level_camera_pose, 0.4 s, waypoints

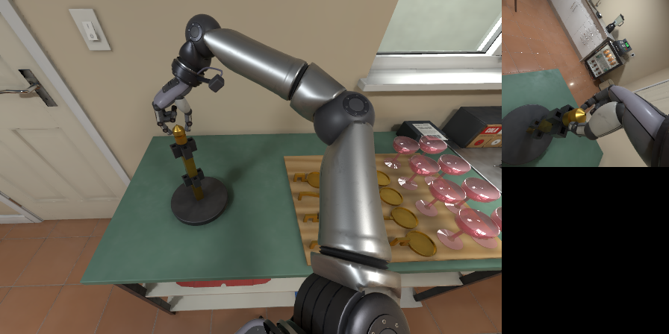R -174 275 390, 0 100 0, -94 0 -33, 18, tips 14 18 105, 12 58 106, 5 37 64, -8 34 56. Base. Head -37 46. Camera 576, 0 72 69, 100 0 0
R457569348500600500406500467018t500500500i500500500m500500500r500500500 B500500500 E500500

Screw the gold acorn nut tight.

R457569348500600500406500467009t483507500i516494500m500500499
